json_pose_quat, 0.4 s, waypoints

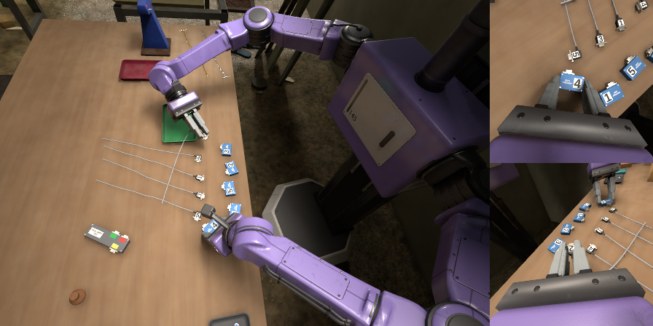R 535 -195 65, -37 84 -39, 92 40 0, 14. L 568 98 20, 26 -45 -85, -86 -50 0, 44. Camera 625 302 705, -25 -48 -84, -95 30 11
{"right": {"position": [0.535, -0.195, 0.065], "rotation": [0.460, -0.458, -0.698, -0.302], "gripper": 0.014}, "left": {"position": [0.568, 0.098, 0.020], "rotation": [0.135, 0.835, -0.480, 0.234], "gripper": 0.044}}

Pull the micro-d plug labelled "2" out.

{"right": {"position": [0.533, -0.205, 0.065], "rotation": [0.464, -0.456, -0.697, -0.301], "gripper": 0.000}, "left": {"position": [0.568, 0.099, 0.018], "rotation": [0.135, 0.833, -0.482, 0.233], "gripper": 0.034}}
